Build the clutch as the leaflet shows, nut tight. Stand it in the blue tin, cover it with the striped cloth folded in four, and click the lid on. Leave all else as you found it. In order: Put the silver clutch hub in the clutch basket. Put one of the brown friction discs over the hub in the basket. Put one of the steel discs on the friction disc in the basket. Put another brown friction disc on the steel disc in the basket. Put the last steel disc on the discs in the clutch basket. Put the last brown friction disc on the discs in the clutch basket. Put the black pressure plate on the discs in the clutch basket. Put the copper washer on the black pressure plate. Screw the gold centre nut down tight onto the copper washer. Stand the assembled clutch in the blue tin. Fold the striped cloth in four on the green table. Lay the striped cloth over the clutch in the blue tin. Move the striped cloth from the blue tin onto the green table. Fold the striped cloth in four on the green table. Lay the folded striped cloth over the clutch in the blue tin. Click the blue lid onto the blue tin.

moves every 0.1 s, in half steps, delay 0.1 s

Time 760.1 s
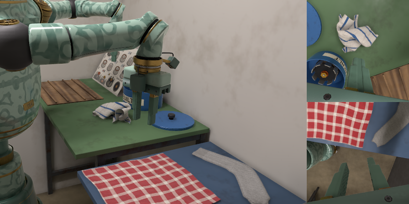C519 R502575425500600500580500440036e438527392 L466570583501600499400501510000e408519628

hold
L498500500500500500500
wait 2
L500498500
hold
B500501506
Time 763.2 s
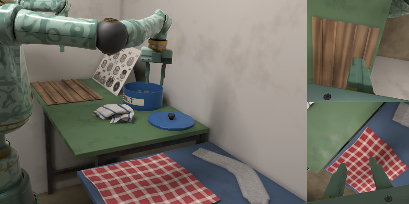C519 R509577520500600500600500494042e476528456 L398573627500600500411500454000e325521637

R444544562 L536546469500498500540
R438548567500502500500 L538548465500498500515
R437548569500502500500 L539550462
R437548569 L541552462
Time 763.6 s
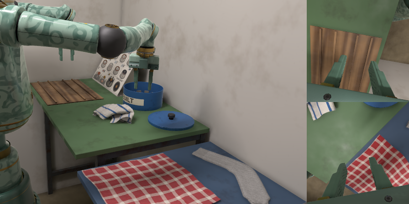C519 R497587534500600499600500492042e474533466 L406583621500600500412500453042e335528640

R435550569502502500500 L541554462
R435550569502504500500 L541552462
R435550569 L541552460
R437550569500502500500 L541550460500498498500
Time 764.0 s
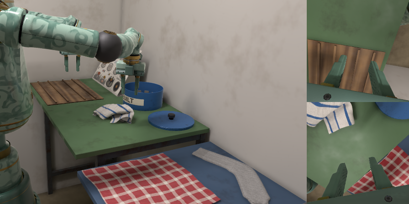C519 R484598549500600500599500490042e470539478 L414594613500600500412500453042e347537640

R436550567 L540550464
R440554563502502500500 L538546467
R454562548502502500500 L532540469
R470568530 L527534474
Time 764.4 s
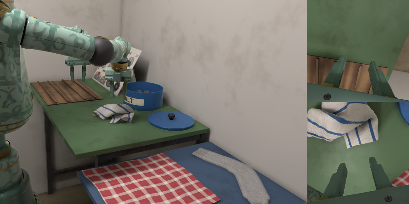C519 R472610562500600500599500489042e462545491 L422604606500600500412500452042e357545638

R486556514 L520524481
R496538503 L513514488
R500518500 L505506493
hold
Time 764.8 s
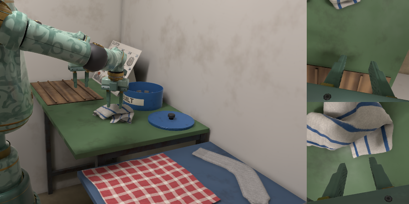C519 R471619563500600500599500489042e458550494 L425608603500600500412500452042e361548637

L500500498
hold
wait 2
R498512500500500498504
R498526500
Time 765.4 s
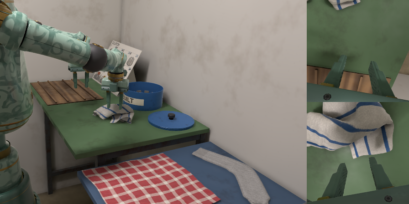C519 R471619563500600500599500489042e458551494 L425608603501600500412500452042e361548636

R496542501499500496500
R496552501
R496556501
R500552500
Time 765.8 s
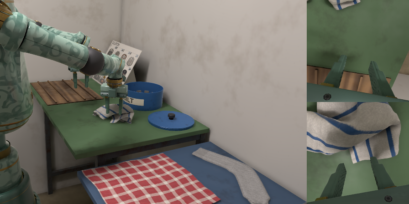C519 R470628564502600499599498489046e453555496 L425608603501600500412500452042e361548636

R500540500502500498500
R500526498
R498512500
hold
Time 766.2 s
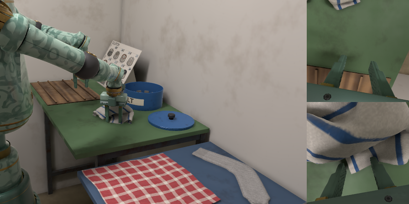C519 R470636564503600500599497489046e451558498 L425608603501600500412500452042e361548636

hold
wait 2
R500500498
R500502498
hold
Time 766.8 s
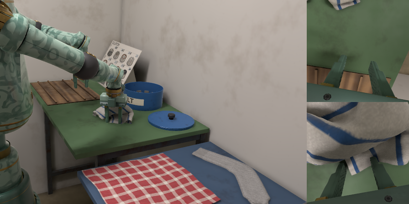C519 R470636564503600500599497489046e451558497 L425608603501600500412500452042e361548636

R502504500500500500490
R506504499
R508504499498500500489
R512504498
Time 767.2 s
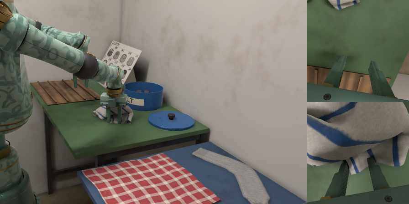C519 R471636564503600500599497489025e450558498 L425608603501600500412500452042e361548636

R512504496500500498490
R514502496
R514504496499502496493
R514502496499502492493
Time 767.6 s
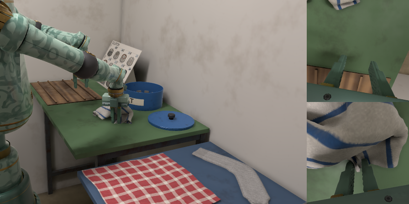C519 R474636563505600499599495489006e450558499 L425608603501600500412500452042e361548636

R512502496499500490495
hold
hold
R502502498500500498500
